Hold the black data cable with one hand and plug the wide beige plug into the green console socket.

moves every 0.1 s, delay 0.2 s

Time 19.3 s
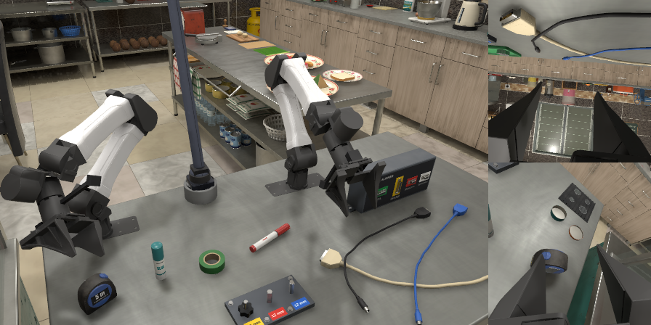C530 R424642390548554431461443428075 L572644435532549419594494533075

hold
R506496500500498502500 L500500500501499501500
R517490500500495504500 L501500501502498503500
R529485500500492508500 L503500502504496505500
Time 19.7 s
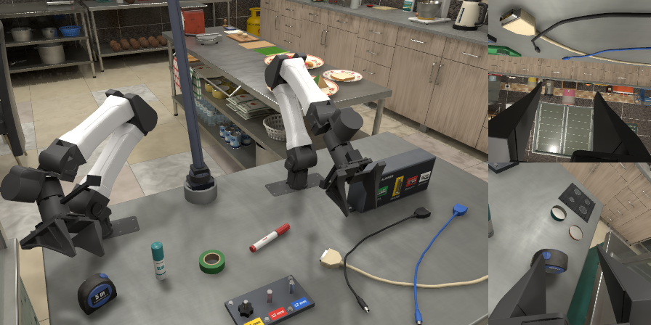C530 R424642390548554431461443428075 L572644435532549419594494533075

R538481500498489511500 L504498501506494506500
R544482501497487512500 L505497502507492507500
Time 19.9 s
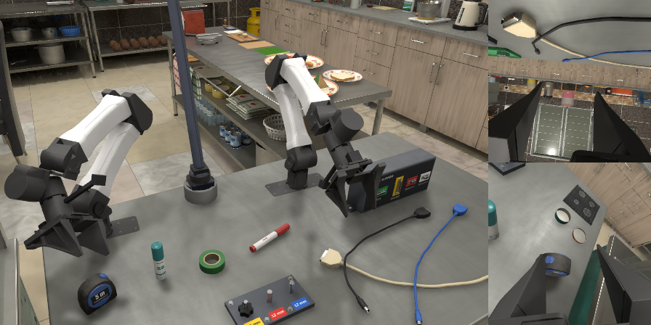C530 R428641391550557434467443425075 L572645436532552421594495534075

R548486500495487512500 L505498503507492508500
R549490500495487512500 L505499504507491508500
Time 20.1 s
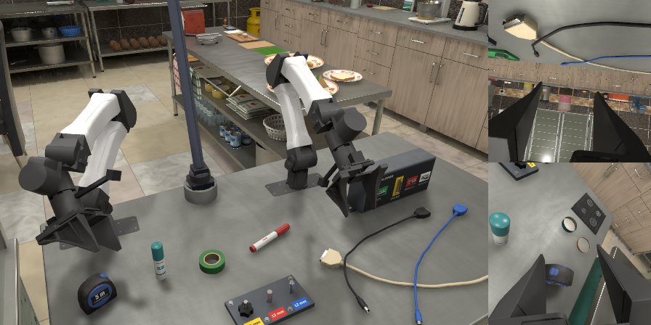C530 R437639392551561439479441422075 L573645436532557424593497537075

R548494501496487512500 L506500504507491508500
R548494501495487512500 L505499504507491507500
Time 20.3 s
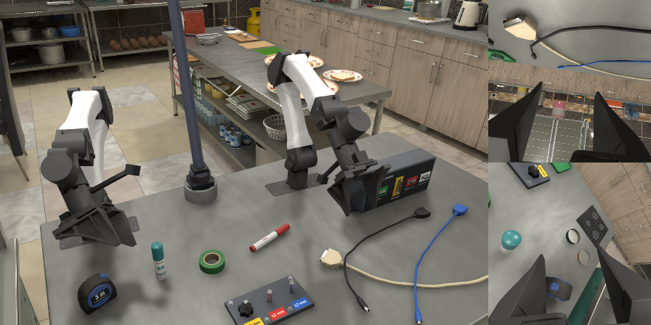C530 R446637393552564443492438422075 L573645436532562428591500541075

R550493499494487512500 L505499504507491507500
R551495499494487511500 L505498504507491507500
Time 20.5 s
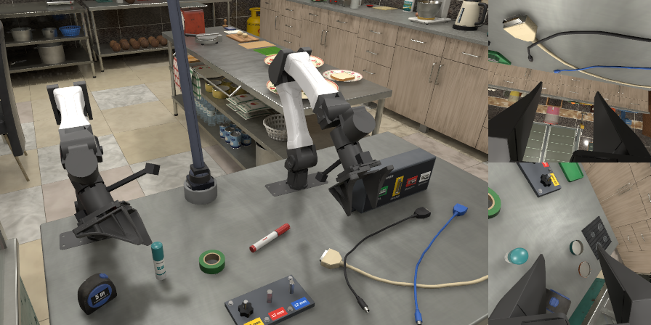C530 R455637394551568448506436423075 L574645437533567433589503546075

R551497501494486510500 L506499504508490507500
R551498504494485510500 L506498504508490507500
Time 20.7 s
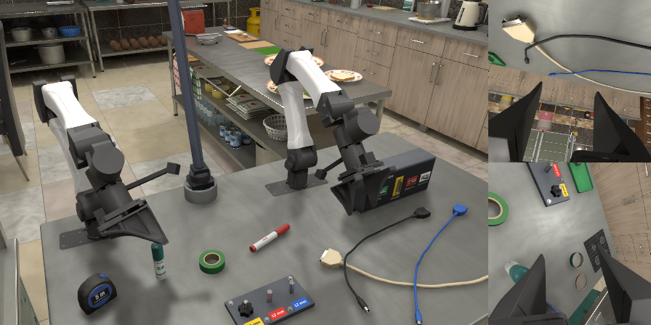C530 R464637394550571450519435426075 L574645438533571438586505551075

R551497502493485510500 L505498504507490506500
R553497501492484510500 L505498505507490506500
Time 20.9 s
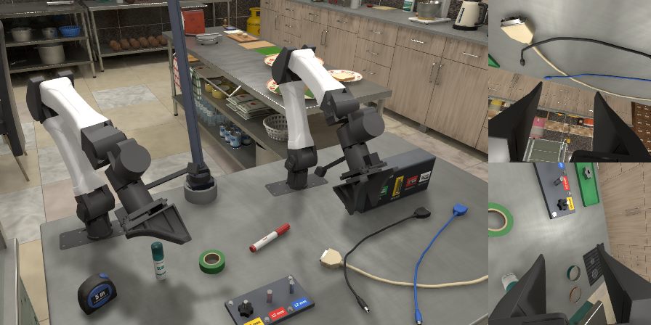C530 R474637396549574453531435431075 L575645438533576444583506556075

R554499501491484510495 L506500505508490506500
R552502501491484510500 L506500505508490506500
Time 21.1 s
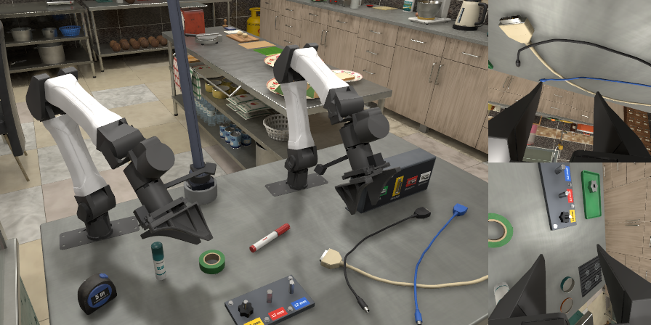C530 R483637396548575456543435437075 L575645439532580449579507561075

R550504502491484510492 L505500505508490505500
R550509502491484510500 L505499505508490505500
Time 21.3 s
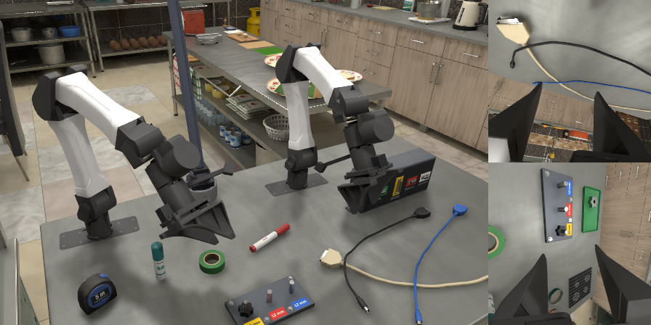C530 R493637397548576457553435445070 L576646440531584455575507565075

R550516502491484510492 L506499505508490505500
R550521503491484511500 L506498505508490505500
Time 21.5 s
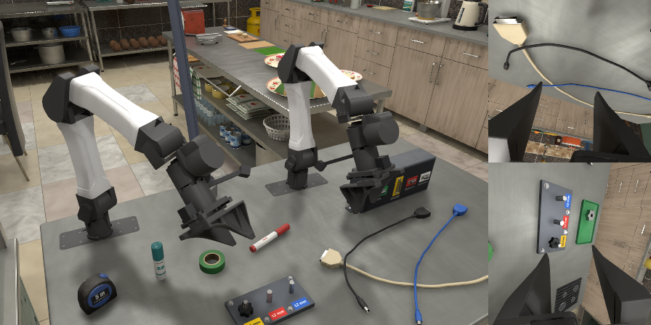C530 R503638397548577457563436455062 L577646441531587461571506570075

R549520503490484510491 L505498504508490504500
R549519504489484509500 L505498504508490504500
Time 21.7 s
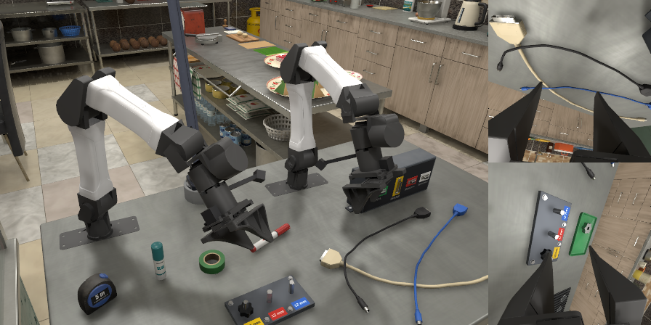C530 R512641397547577458571438466054 L577646442530590467567505574075

R547520504489484509494 L505499504507492503500
R547522504489484509500 L504499503504494502500
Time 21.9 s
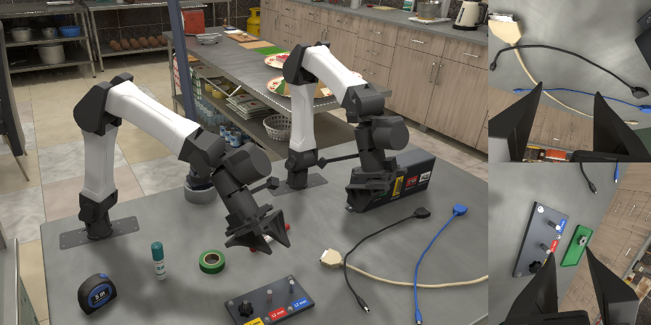C530 R522645398547577458577441478045 L578646443529592474563503578075

R547522504489484509497
R548524504489483509500
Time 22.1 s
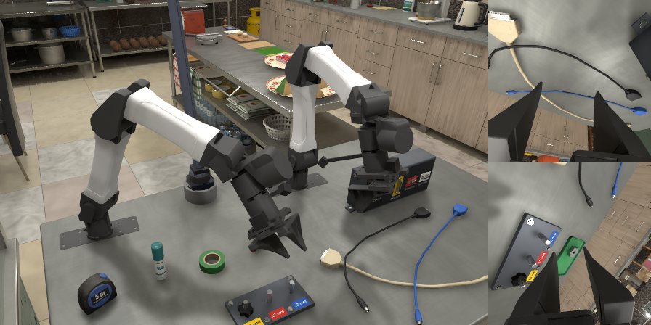C530 R531648399548577457582443490039 L578646443528594479559501580075

R547525504489484509500
R541525503490486508500
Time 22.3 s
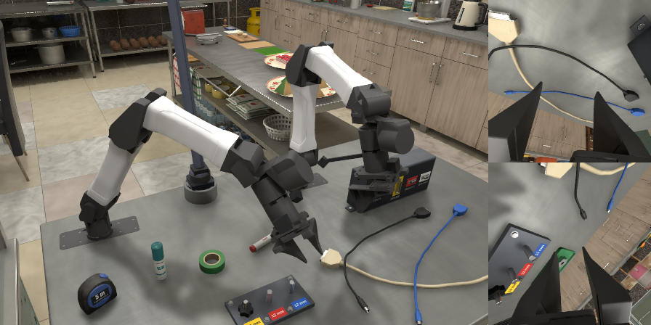C530 R541651399549576457585447503036 L578646443527594479558501581075

R532522504491488507500
R519517503494492505500
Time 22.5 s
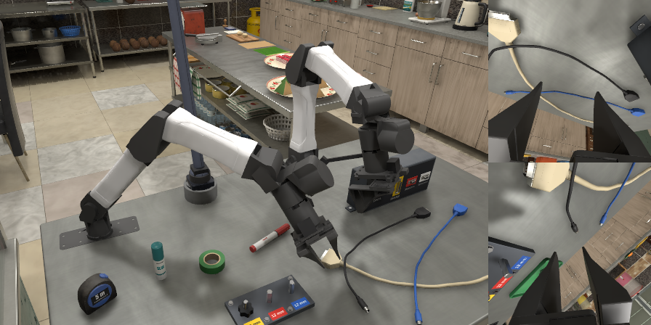C530 R550655399550575456586452516036 L578646443527594479559501581075

R509512502
hold
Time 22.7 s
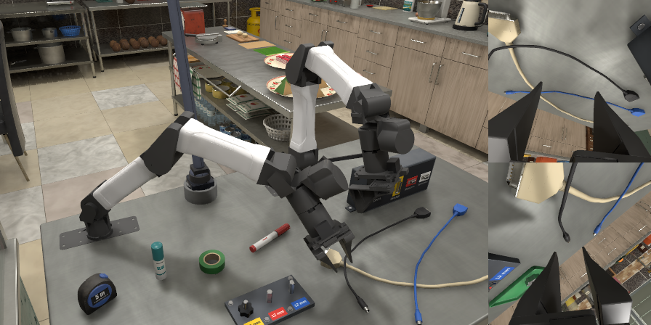C530 R556657400551574456586455525036 L578646443527594479559501581075

hold
R500507500499499502496
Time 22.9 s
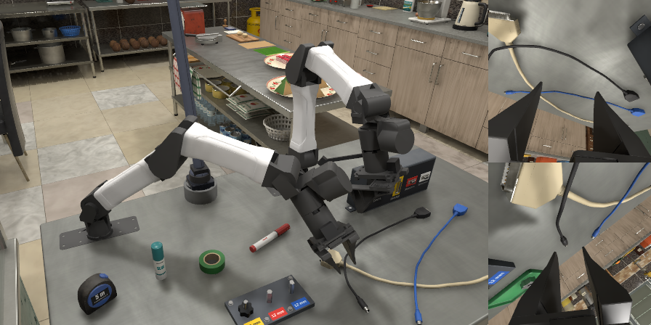C530 R557658400551574456586456526036 L578646443527594479559501581075

R503514496498498502500
R506522492497498501495
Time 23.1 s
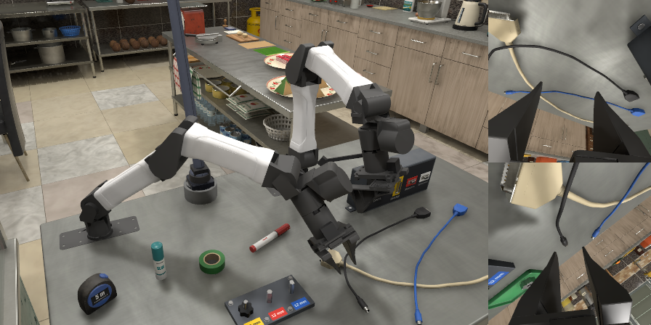C530 R557658400551574456586456526036 L578646443527594479559501581075

R510526488496497500500
R510525485496497500500
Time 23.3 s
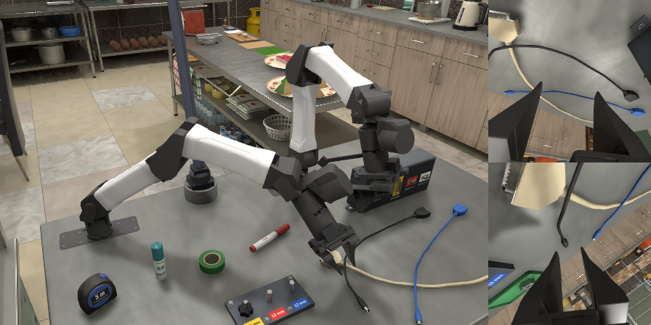C530 R557661399551574456586457528027 L578646443527594479559501581075

R508523484496498501500
R507519486497499500500
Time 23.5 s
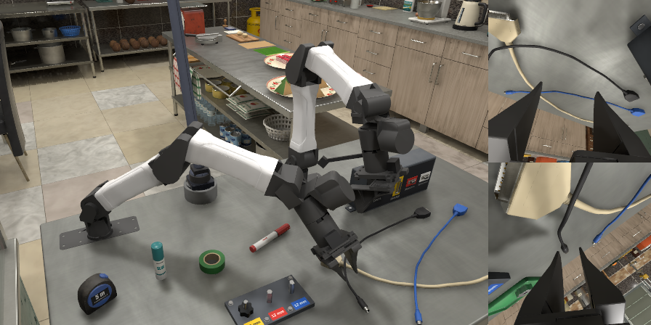C530 R560664398553572455585457531027 L578646443527594479559501581075

R506517491
R505515495499499499494
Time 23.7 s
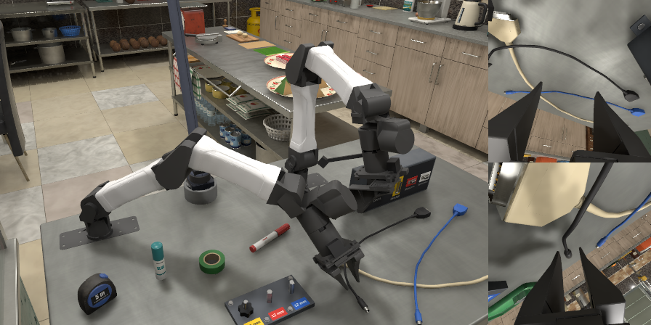C530 R561668395552572454585459532027 L578646443527594479559501581075

R504516497
R503516499500500501495
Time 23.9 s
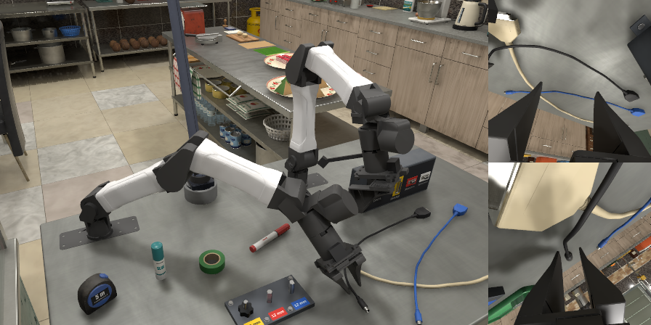C530 R562669394553571454584458533024 L578646443527594479558501581075

R503515500
R503515499500500502496
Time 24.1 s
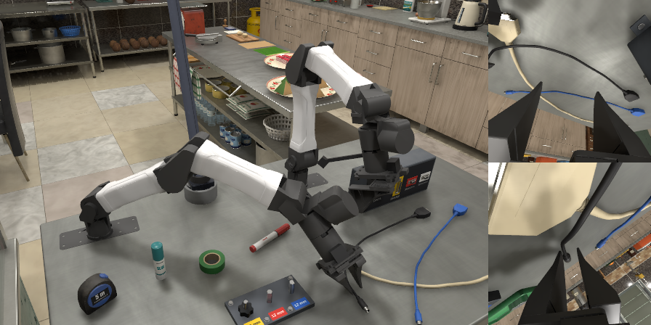C530 R563670394554570454584457533016 L578646443527594479558501581075

R501515499
R500515499500500502488
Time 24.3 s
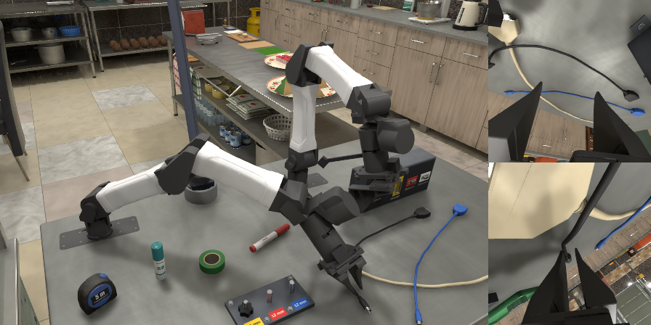C530 R564670395555570454584457533012 L578646443527594479558501581075

hold
R499514500
